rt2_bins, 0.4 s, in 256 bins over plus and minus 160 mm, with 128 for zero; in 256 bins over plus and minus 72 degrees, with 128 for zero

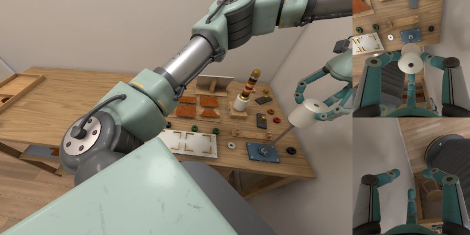R 124 -491 114, 0 0 -100, 0 100 0, 56, tips 0 -36 147, 31 18 147, -31 18 147. L 514 25 292, 0 -1 -100, 91 -42 0, 51, tips 0 33 146, 29 -16 146, -30 -17 146. Base. Head 52 51. Camera 71 58 545, 39 50 -77, 79 -61 0

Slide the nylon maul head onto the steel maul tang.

0 128 128 128 128 128 128 155 128 128 128 128 128 128 128 128 128 128 128 124 128 128 128 190 128 128 128 128 128 128 128 128 128 128 128 128 128 128
